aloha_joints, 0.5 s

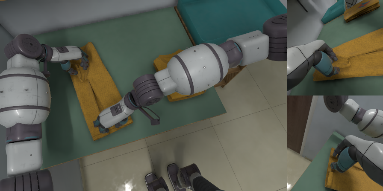R joints 66 26 -100 110 50 -31 5, 381 201 33, -2 20 -98, 4 98 20, 27, tips 21 35 153, 30 81 155, 6 82 154. L joints 37 30 -19 79 66 -78 -60, 696 263 33, 0 0 -100, -36 93 0, 26, tips 21 -34 153, 30 -81 154, 6 -81 154. Torso joints 553. Base. Camera 206 143 721, 35 -15 -93, -36 -93 2
[0.645, 0.519, -0.323, 1.383, 1.159, -1.363, -1.040, 0.22, 0.021, -0.034, 0.153, 0.030, -0.081, 0.154, 0.006, -0.081, 0.154, 1.151, 0.452, -1.740, 1.925, 0.868, -0.538, 0.081, 0.22, 0.021, 0.035, 0.153, 0.030, 0.081, 0.155, 0.006, 0.082, 0.154, 0.553, 0.000, 0.000, 0.000]

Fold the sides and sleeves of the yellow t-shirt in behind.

[0.643, 0.516, -0.324, 1.375, 1.157, -1.356, -1.047, 0.22, 0.021, -0.035, 0.153, 0.030, -0.082, 0.155, 0.006, -0.081, 0.154, 1.146, 0.450, -1.743, 1.918, 0.866, -0.532, 0.078, 0.23, 0.021, 0.035, 0.154, 0.030, 0.081, 0.155, 0.006, 0.082, 0.154, 0.553, 0.000, 0.000, 0.000]
